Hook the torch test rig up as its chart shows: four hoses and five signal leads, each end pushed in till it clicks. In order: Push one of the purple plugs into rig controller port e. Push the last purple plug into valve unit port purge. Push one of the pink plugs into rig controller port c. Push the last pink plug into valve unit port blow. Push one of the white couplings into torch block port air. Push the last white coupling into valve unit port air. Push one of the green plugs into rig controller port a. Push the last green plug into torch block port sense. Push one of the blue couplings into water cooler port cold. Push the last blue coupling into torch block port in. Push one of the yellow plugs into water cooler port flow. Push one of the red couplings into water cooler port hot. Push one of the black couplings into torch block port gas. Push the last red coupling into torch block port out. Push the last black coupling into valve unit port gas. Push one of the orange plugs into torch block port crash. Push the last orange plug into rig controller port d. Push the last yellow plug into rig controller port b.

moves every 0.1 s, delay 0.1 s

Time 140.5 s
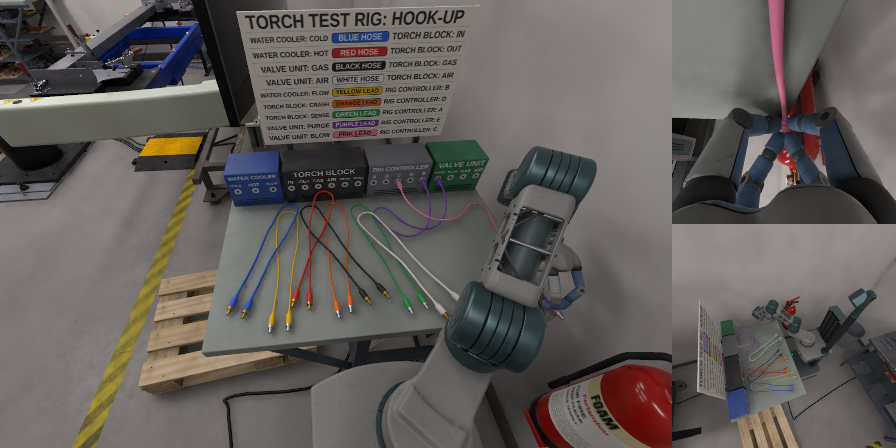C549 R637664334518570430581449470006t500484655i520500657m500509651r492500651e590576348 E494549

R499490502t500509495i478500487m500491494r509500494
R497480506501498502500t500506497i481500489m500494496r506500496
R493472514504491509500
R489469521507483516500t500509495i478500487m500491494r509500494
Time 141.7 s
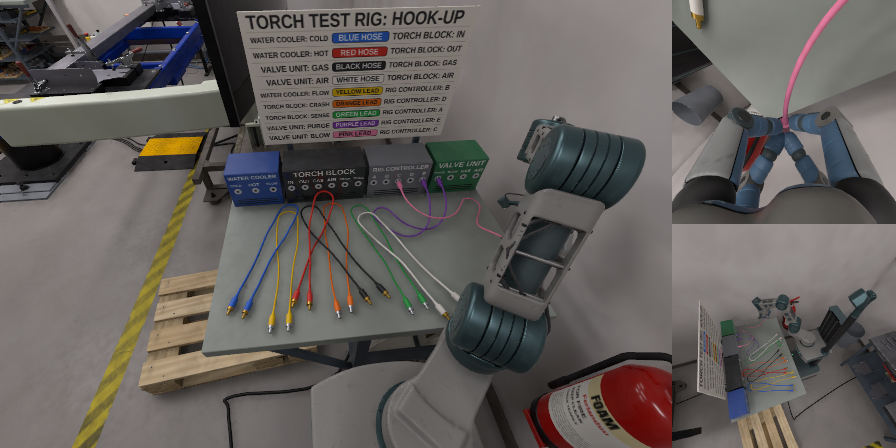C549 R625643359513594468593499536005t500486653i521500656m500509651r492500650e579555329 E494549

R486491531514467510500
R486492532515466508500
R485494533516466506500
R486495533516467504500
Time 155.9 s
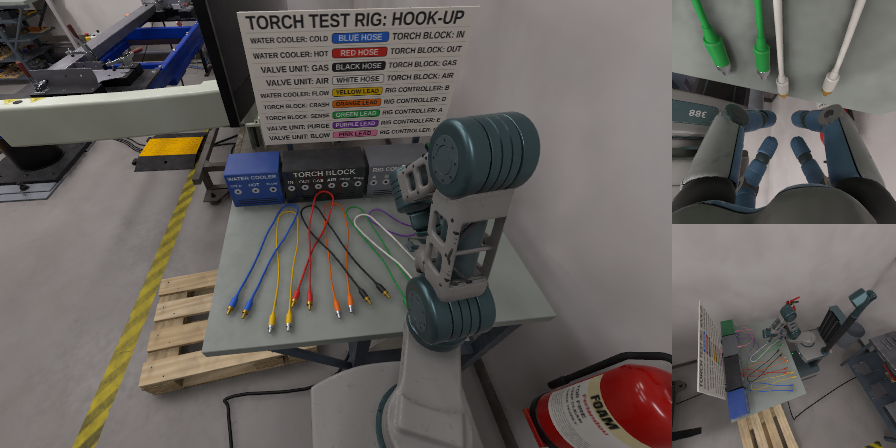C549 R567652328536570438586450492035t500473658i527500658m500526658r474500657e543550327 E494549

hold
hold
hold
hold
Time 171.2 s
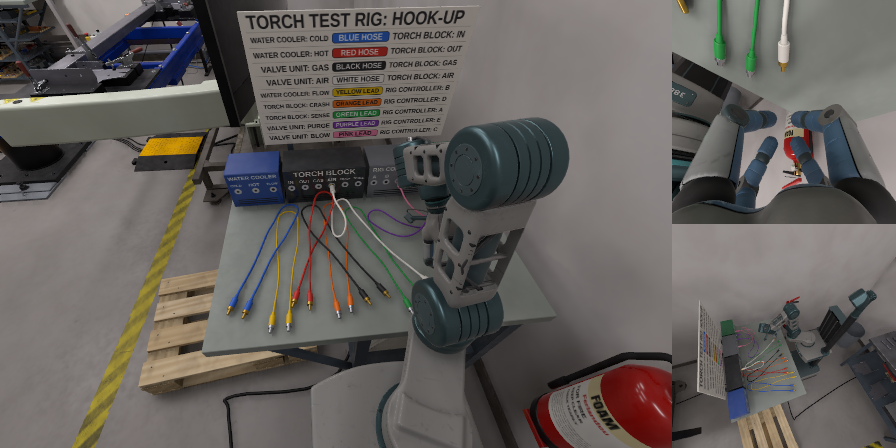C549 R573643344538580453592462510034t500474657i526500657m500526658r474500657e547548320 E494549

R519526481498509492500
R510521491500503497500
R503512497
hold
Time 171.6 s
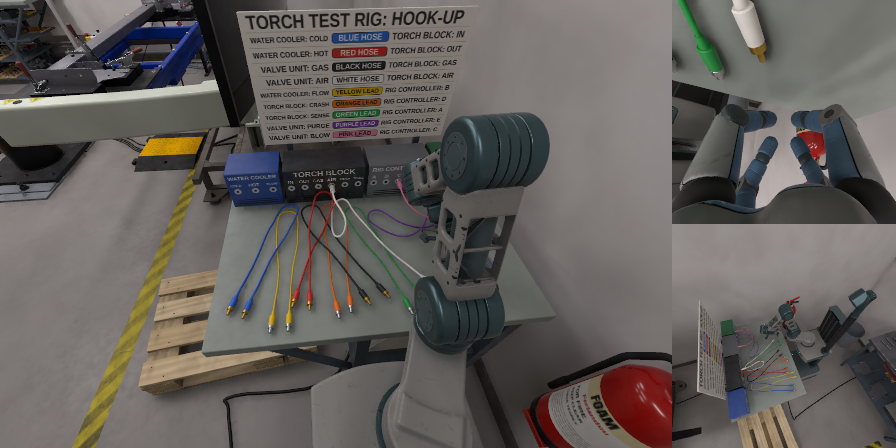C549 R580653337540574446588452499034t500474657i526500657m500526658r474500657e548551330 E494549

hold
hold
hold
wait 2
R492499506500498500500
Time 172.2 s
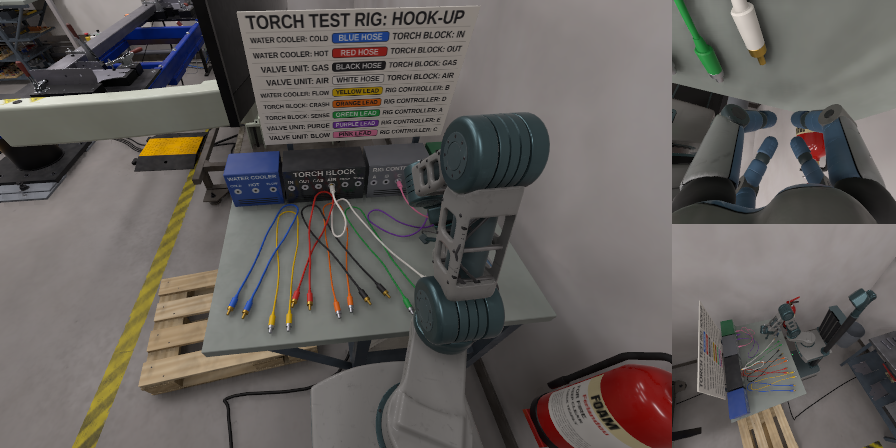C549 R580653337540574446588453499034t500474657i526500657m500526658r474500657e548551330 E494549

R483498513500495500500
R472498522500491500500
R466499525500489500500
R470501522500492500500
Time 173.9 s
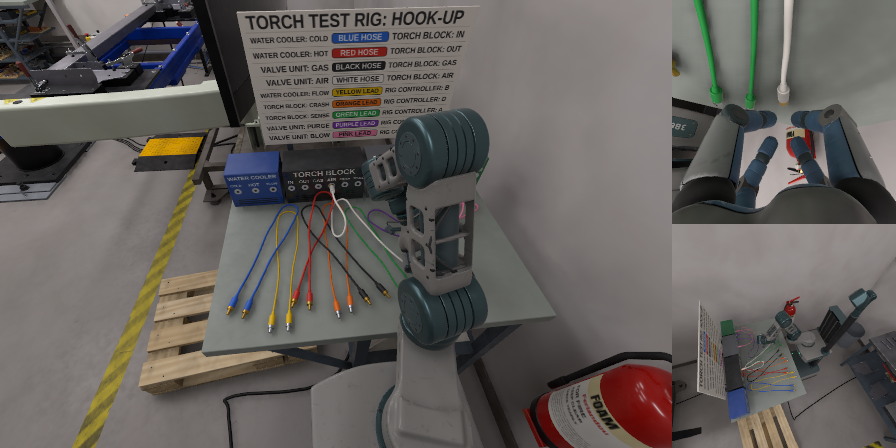C549 R563655350548573451586451513034t500474657i526500657m500526658r474500657e534555339 E494549

R496517504498500498500
R498514502
R499510501
R500506500
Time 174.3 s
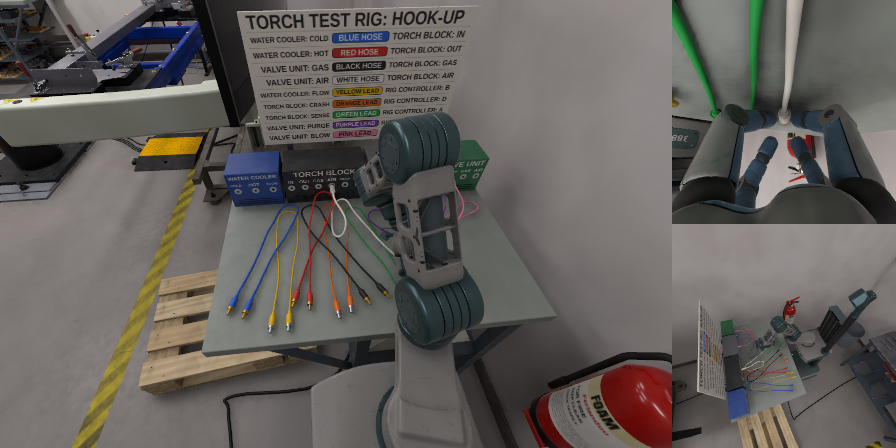C549 R561662351550569448585449515034t500474657i526500657m500526658r474500657e530560346 E494549

R500504500
Ri503500501
Rt500497501
Rt500496502i505500502
Rt500495502
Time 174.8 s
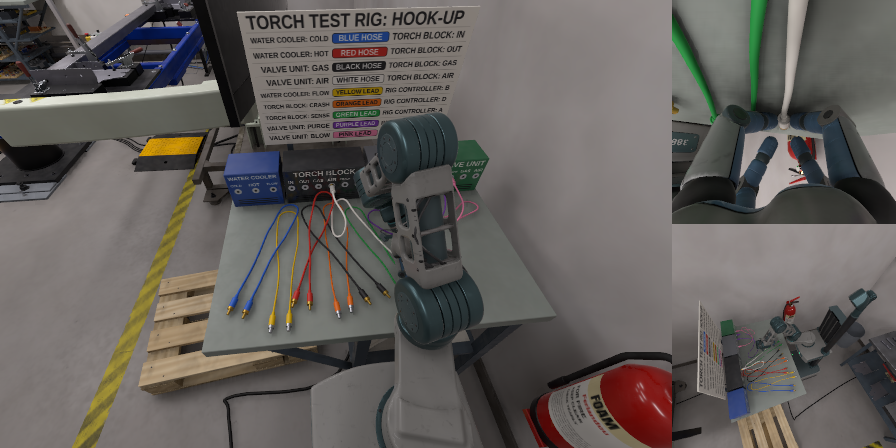C549 R561664351550569448585449514031t500476656i523500656m500526658r474500657e529561347 E494549

Ri506500502
Rt500494502
Rt500508502i504500502m500488500r512500500
Rt500509501i503500501
R501503501t500500501i501500500m500496499r503500499
Rt500506494i483500493m500487491r512500491
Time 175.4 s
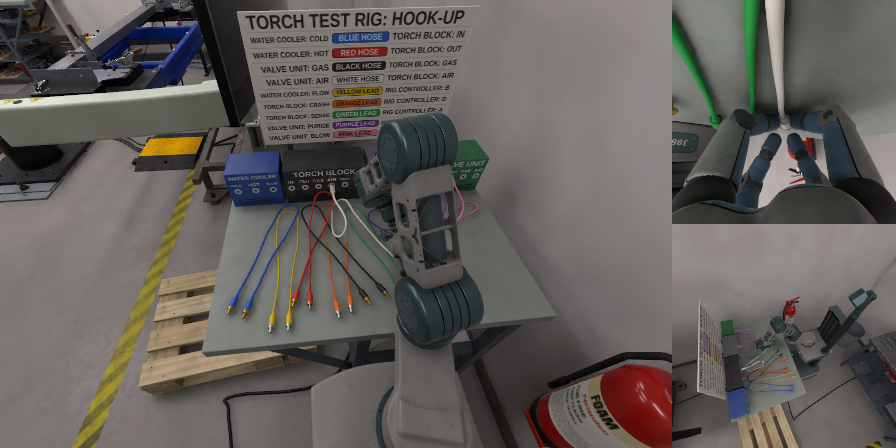C549 R561664351550569448585449514017t500481659i523500656m500517658r483500658e529561347 E494549

Rt500517487i468500481m500473479r526500480
Rt500526481i459500470m500465470r535500470
Rt500525483i462500472m500473477r528500477
Rt500521486i465500475m500477481r524500481
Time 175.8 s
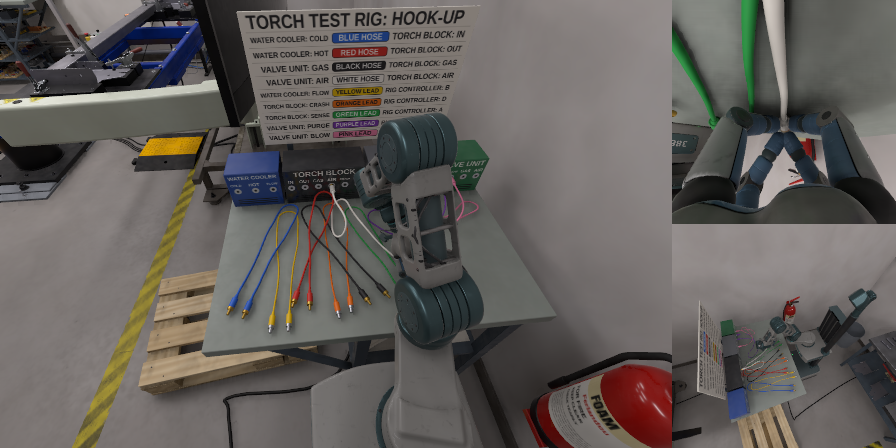C549 R561664352550569449585449514007t500482654i520500655m500508650r491500650e529561347 E494549

Rt500516491i471501482m500483488r517500488
Rt500510495i479501489m500490494r510500494
Rt500507497i484501492m500495497r505500497
R501498500i483501492
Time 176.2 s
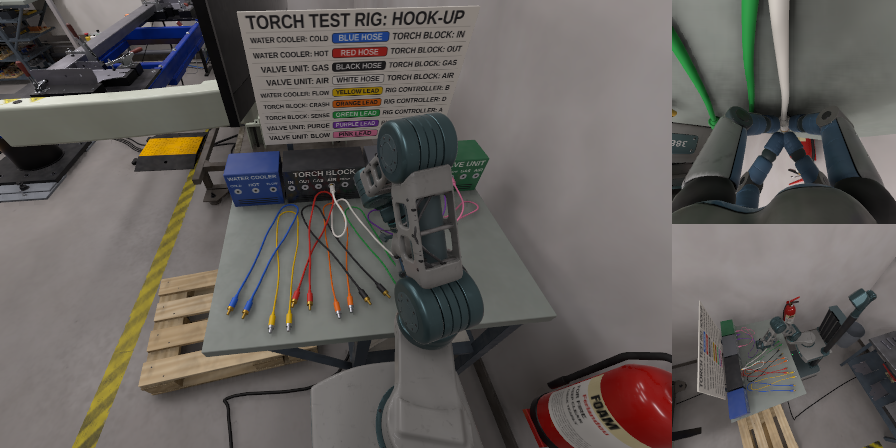C549 R561664352550569449585449514009t500481655i520500655m500509651r490500651e529561347 E494549

R502491501500499501500t500512494i479501488m500490493r511500493
R504481504500497502500t500511494i479501489m500490494r510500494
R511472510501491507500t500509496i483501491m500494496r507500496
R518467516502483513500t500510495i480501490m500492495r509500495
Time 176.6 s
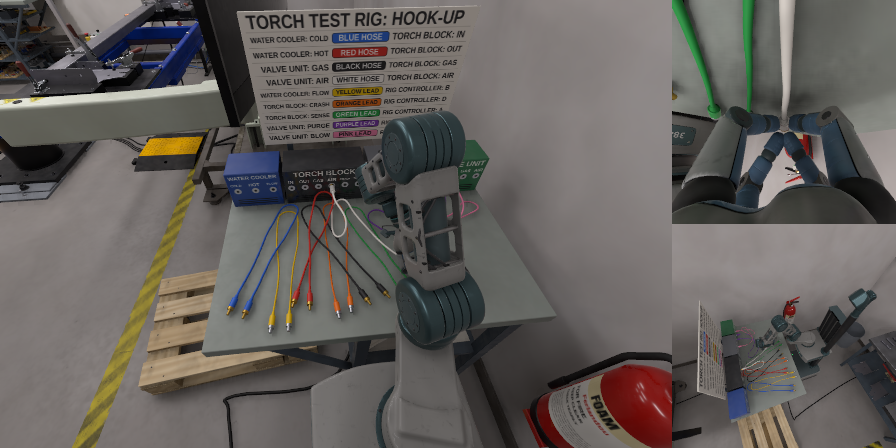C549 R562659353550571451586452517010t500481655i520500655m500509651r490500651e531559345 E494549

R524469520502476517500t500513493i476501486m500487492r513500492
R527474523502472518500t500516491i472501483m500483489r517500489
R528479526503469517500t500519489i468501479m500480485r520500485
R529481527504468515500t500521487i465501475m500477482r524500482
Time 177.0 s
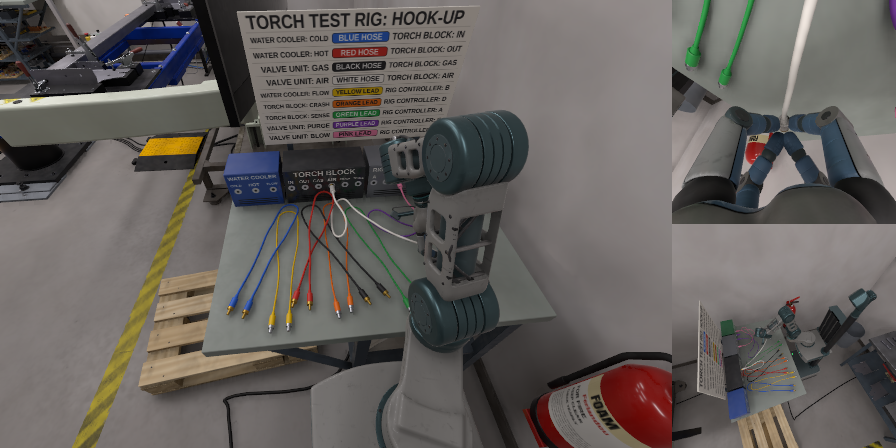C549 R572647363544584470584473547009t500481655i520500655m500509651r491500651e542551330 E494549

R529484528505467513500t500524485i462501471m500474478r527500478e532494470
R529486529505466512500t500523485i462501471
R530488529506465510500i462501471m500474479r526500479
R530490530508465508500i462501471
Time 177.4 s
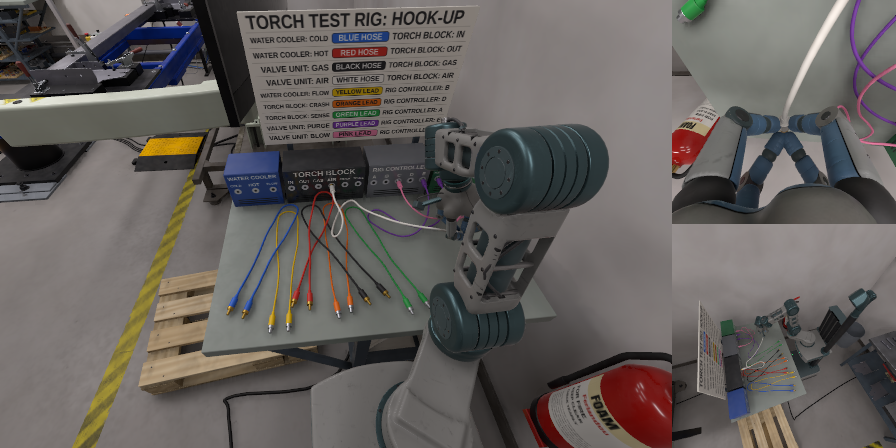C549 R584641376535593496556483581008t500482654i519500655m500508650r491500650e555549318 E494549

R529492531508465506500
R529493532509465504500
R528495532510465502500
R528497532512465501500
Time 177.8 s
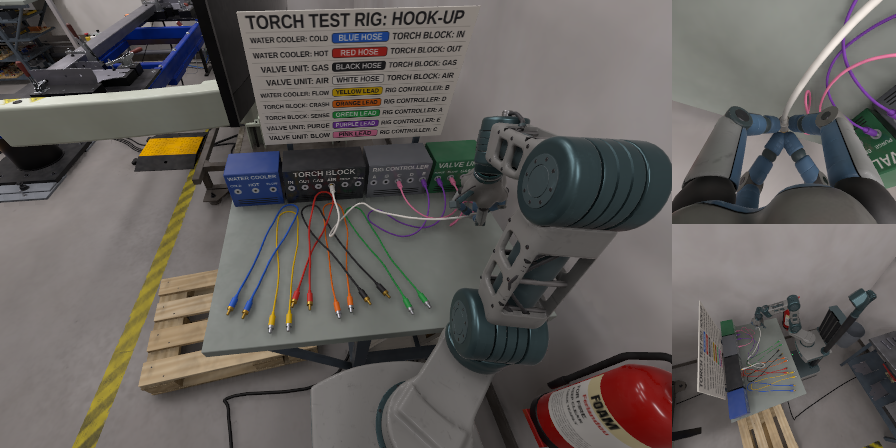C549 R596637390524595522511475596007t500482654i519500655m500508650r491500650e566548312 E494549

R528499533513466499500
R528501534514466497500
R526503535515467495500t500522486i462501471
R525506535516468493500i462501471
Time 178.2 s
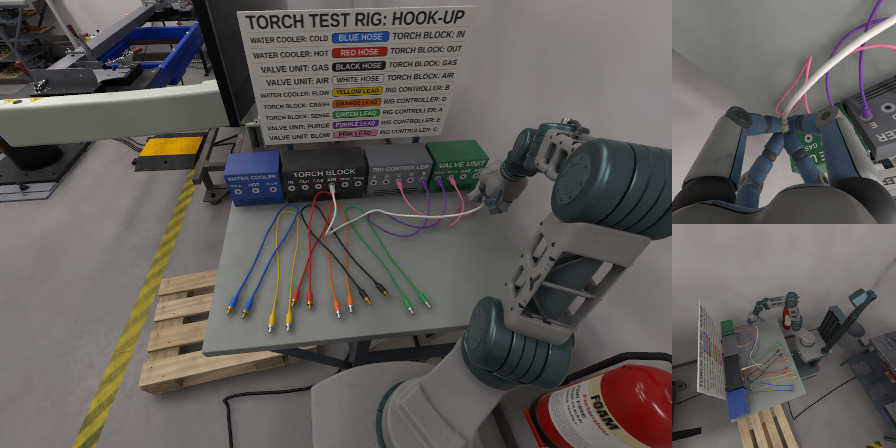C549 R607637406509588546464460584007t500482654i519500655m500508650r491500650e577550312 E494549

R524509537517468491500i462501471
R522513539517471491500i462501471
R519518541513479493500i462501470
R514522541509487496500i462501470
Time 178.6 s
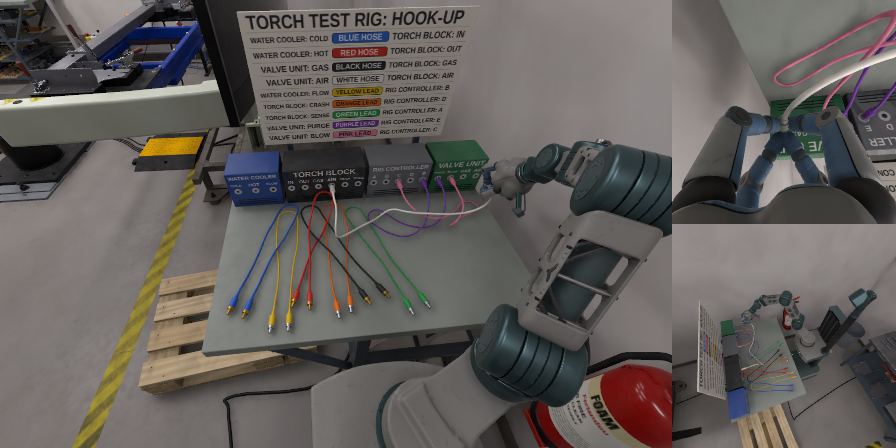C549 R615641422495575566429451550007t500482654i519500655m500508650r491500650e591558320 E494549

R507521534505494498500t500522487i462502470
R502517522i462502470
R499509511i462502470
Rt500520488i464502473m500477481r524500481
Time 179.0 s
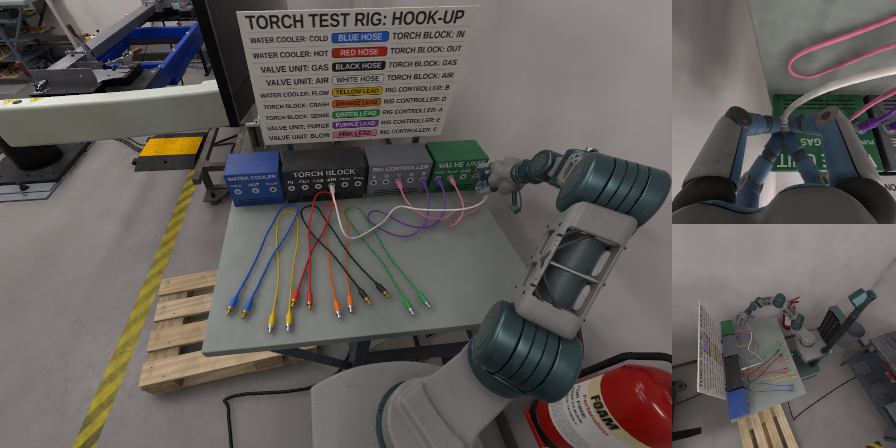C549 R618648435491572569423451541007t500482654i519500655m500508650r491500650e598568332 E494549

Rt500515492i470502480m500483488r517500488
Rt500510496i478502487m500490494r510500494
Rt500506498i482502490m500495497r505500497
Ri482502490
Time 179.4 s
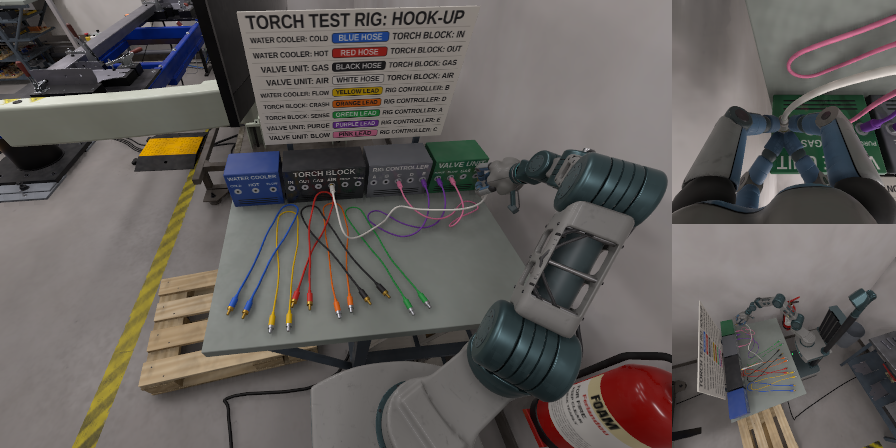C549 R618648435491571570423450541010t500481655i519500655m500509651r490500651e598569333 E494549

Rt500508496i483502490
Rt500509495i483502490r507500496
Ri483502491
Ri484502491
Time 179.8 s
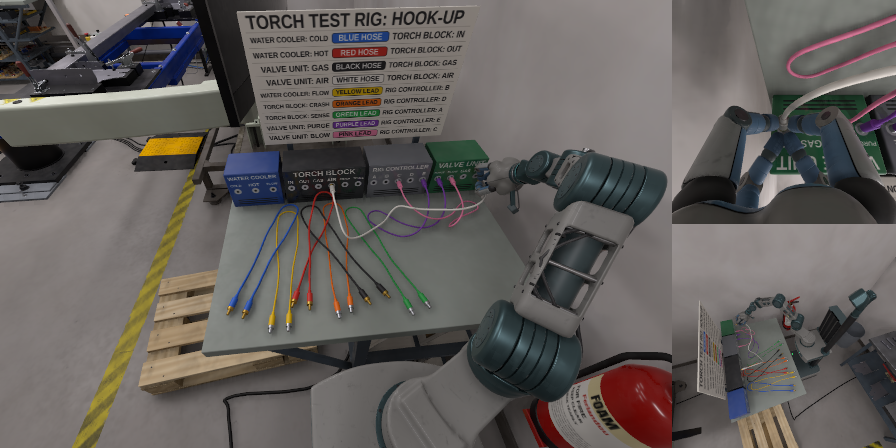C549 R618648435491571570424450541012t500479655i519500655m500510651r490500651e598569333 E494549

Ri484502491
Ri484502491
Ri484502491
R500500501500498500500i484502492
R500500502499495500500t500510496i484502492
R500500502498495500500i484502492
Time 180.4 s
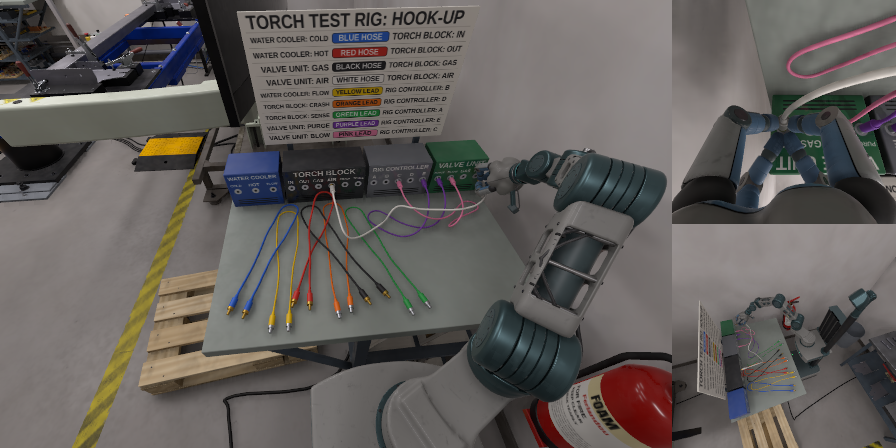C549 R618648435490572569423451540012t500479655i519500655m500510651r490500651e599569333 E494549

R500500501499497500500i484501491
Ri484501491
hold
hold
hold
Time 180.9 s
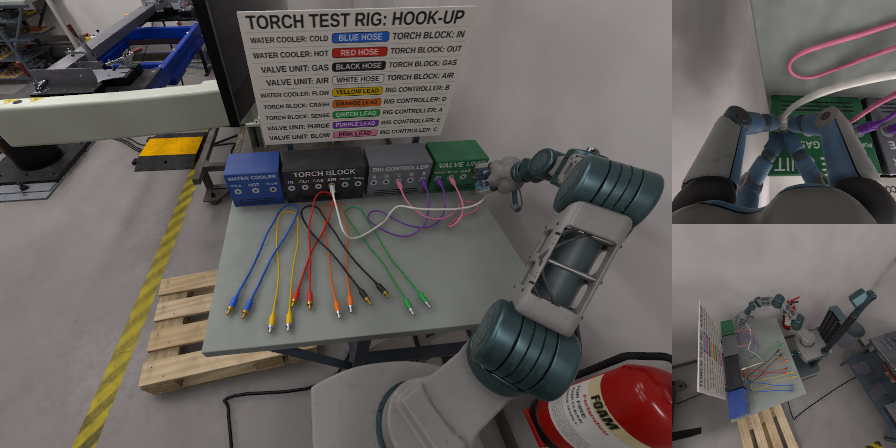C549 R618648436487572568421451538012t500479656i519500655m500510651r490500651e600571334 E494549

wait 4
R500500501
R499500503
R499499505
R500499505
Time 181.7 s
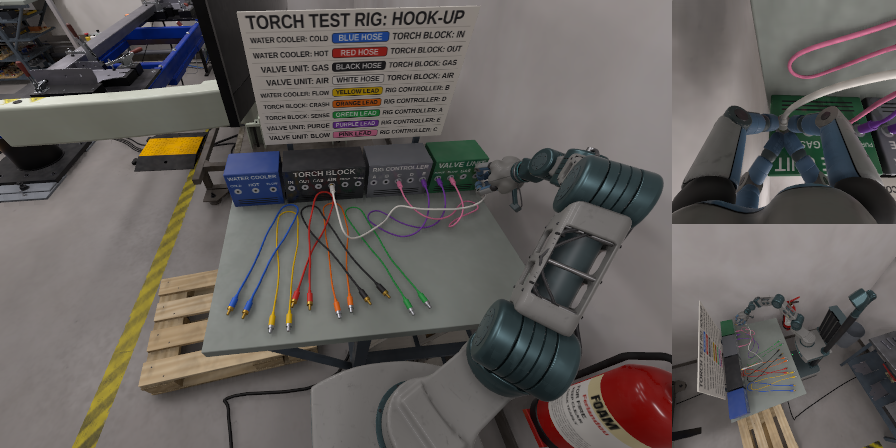C549 R618648436487572568421451537012t500479656i519500655m500510651r490500651e600571334 E494549

R500500503
R500500503
R500500503
R500500502
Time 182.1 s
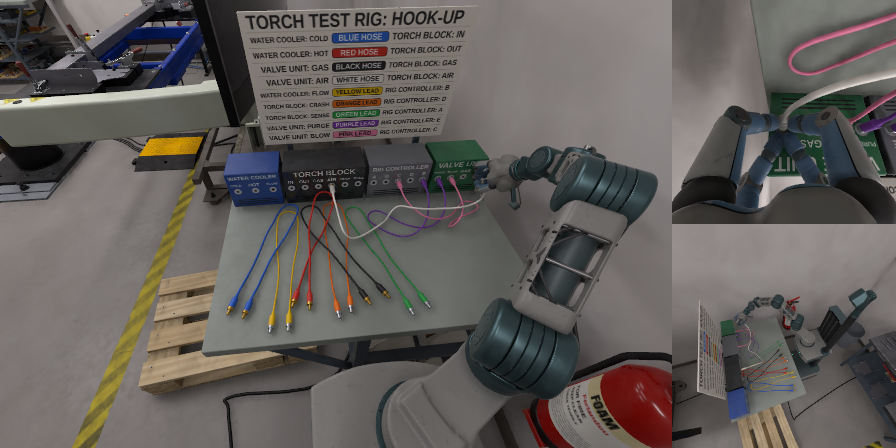C549 R617648438487572568421451537012t500479656i519500655m500510651r490500651e600572335 E494549

hold
hold
hold
R500500501
R500500503
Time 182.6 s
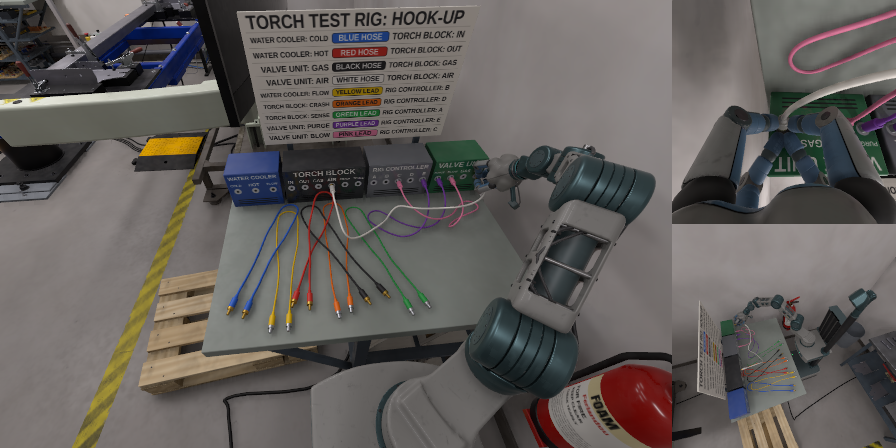C549 R617648438487572568421451538012t500479656i519500655m500510651r490500651e600572336 E494549

hold
hold
Rt500514493i480500489m500489493r511500493
Rt500517491i476500485m500485490r515500490
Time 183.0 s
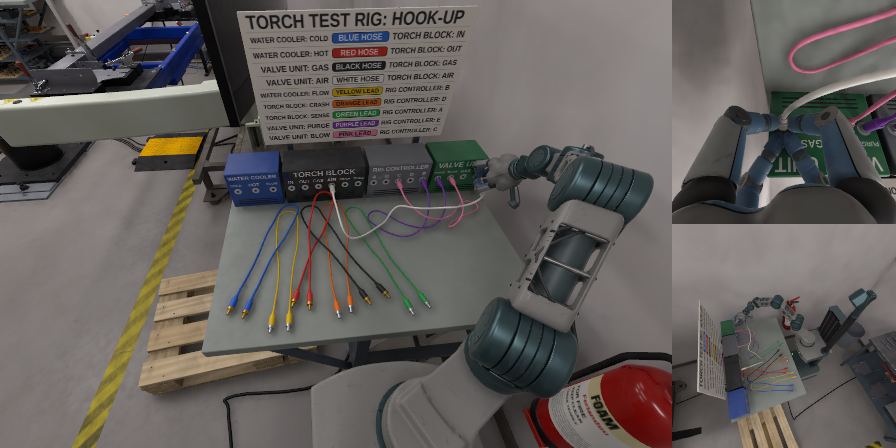C549 R617648439487573568421451538012t500479656i519500655m500510651r490500651e600573336 E494549

Rt500520489i472500482m500481487r519500487
Rt500523486i466500476m500476482r524500482
R499499502t500526484i463500472m500474478r527500478
R499500503t500525484
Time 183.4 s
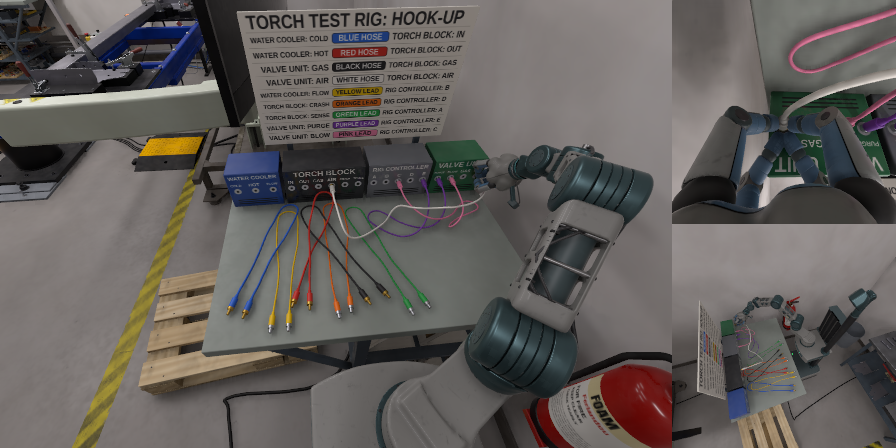C549 R617648439487573568421451538010t500480655i518500655m500508650r491500651e600573336 E494549

hold
hold
hold
R500499503
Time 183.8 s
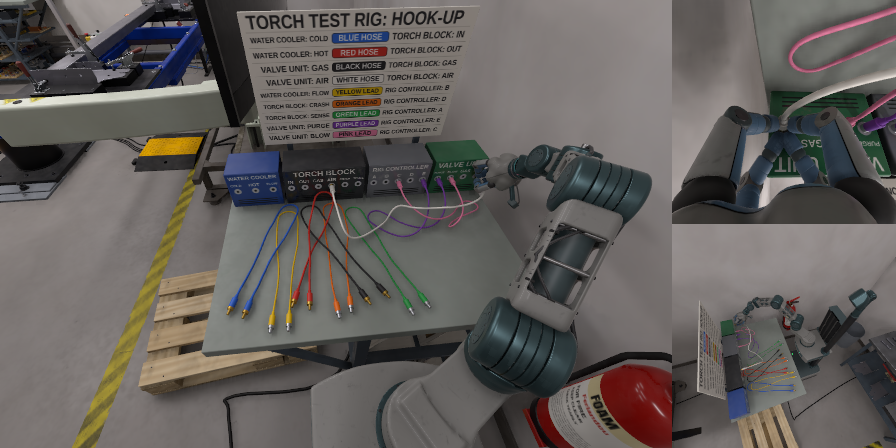C549 R617648440487573568421451538009t500480655i518500654m500508650r491500650e600573337 E494549

R499499505
R499500504
hold
hold
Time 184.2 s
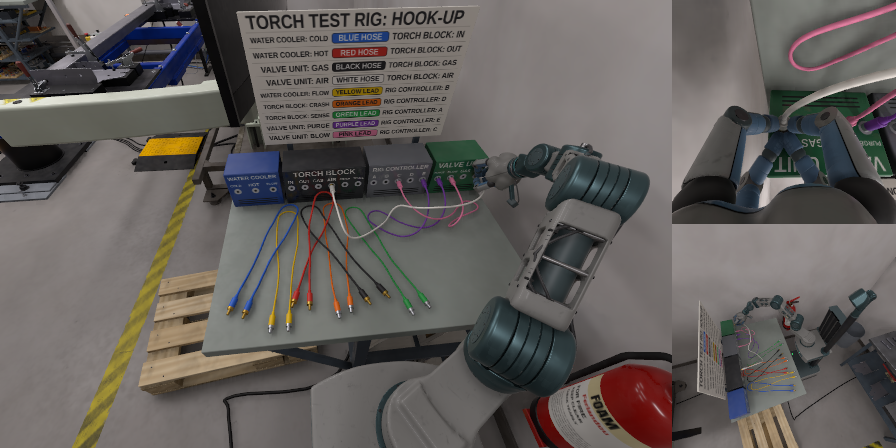C549 R617648440487573567421451538009t500481655i518500654m500508650r491500650e599573337 E494549

R500500504
R499500505
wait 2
R499500505
R499500507
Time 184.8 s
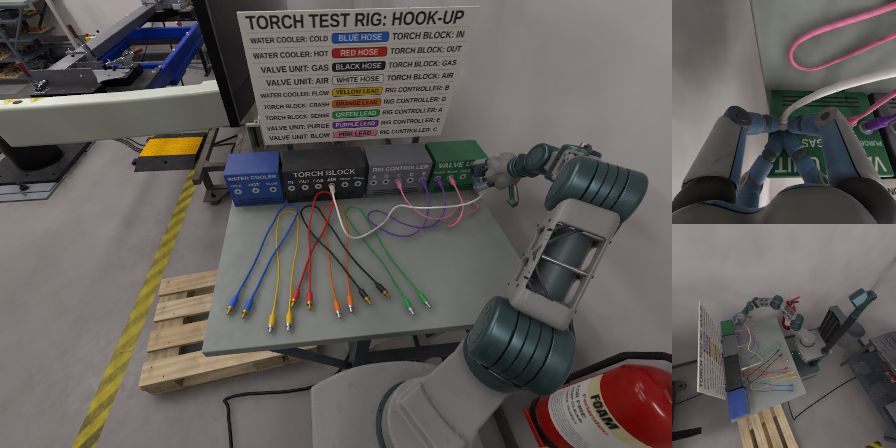C549 R617648441487573567421451538009t500481655i518500654m500508650r491500650e599574338 E494549

hold
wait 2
R499499507
R499499508
hold
